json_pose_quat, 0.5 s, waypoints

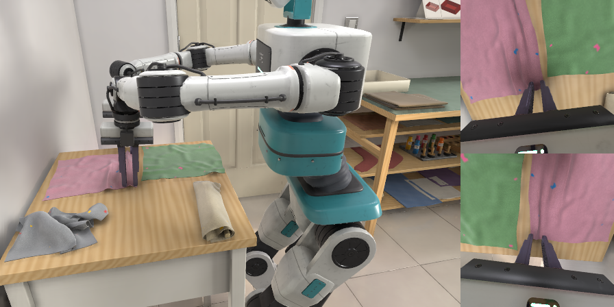R 556 -216 815, 7 1 -100, 99 14 8, 24. L 503 4 815, 7 1 -100, -99 -15 -7, 17. Base. Camera 292 841 1270, -7 -91 -41, -100 8 0
{"right": {"position": [0.556, -0.216, 0.815], "rotation": [0.024, 0.654, 0.756, 0.030], "gripper": 0.024}, "left": {"position": [0.503, 0.004, 0.815], "rotation": [0.027, -0.757, 0.653, -0.025], "gripper": 0.017}, "base": [0.000, 0.000, 0.000]}

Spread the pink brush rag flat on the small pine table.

{"right": {"position": [0.546, -0.217, 0.813], "rotation": [0.024, 0.654, 0.756, 0.028], "gripper": 0.036}, "left": {"position": [0.497, 0.002, 0.813], "rotation": [0.028, -0.754, 0.656, -0.025], "gripper": 0.026}}
